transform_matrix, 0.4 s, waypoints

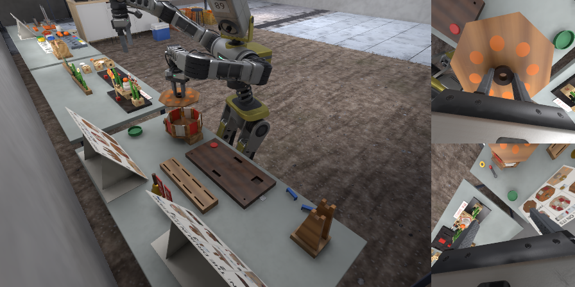R 509 -210 472, 0 0 -100, 34 94 0, 110. L 335 -47 254, 1 0 -100, 63 -78 0, 38. Base. Camera 623 1008 800, -32 -70 -63, -90 43 -1
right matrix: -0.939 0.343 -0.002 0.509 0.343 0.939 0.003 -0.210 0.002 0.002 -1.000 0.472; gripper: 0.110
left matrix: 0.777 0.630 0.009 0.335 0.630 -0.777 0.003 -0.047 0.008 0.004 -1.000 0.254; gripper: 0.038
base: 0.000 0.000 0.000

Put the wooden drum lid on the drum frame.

right matrix: -0.939 0.343 -0.001 0.510 0.343 0.939 0.003 -0.210 0.002 0.002 -1.000 0.472
left matrix: 0.802 0.597 0.006 0.327 0.597 -0.802 -0.002 -0.049 0.004 0.005 -1.000 0.230; gripper: 0.000
